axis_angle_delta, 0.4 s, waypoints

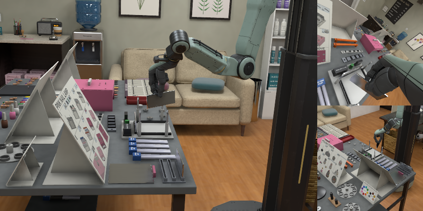R 526 74 196, -6 -6 -100, 46 -89 3, 0, tips 19 46 149, 30 66 150, 8 66 150, -13 52 67. Base. Camera 677 1608 577, -10 -96 -27, -100 9 4

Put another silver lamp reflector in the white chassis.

position: 0.8 -13.0 -4.9; rotation: -0.08 0.05 -1.00 23.5; thumb: 0.1 0.7 -0.2; index: -0.1 -0.4 -0.1; middle: 0.0 -0.3 -0.1; ring: 0.0 -0.1 0.1
base: 0.0 0.0 0.0
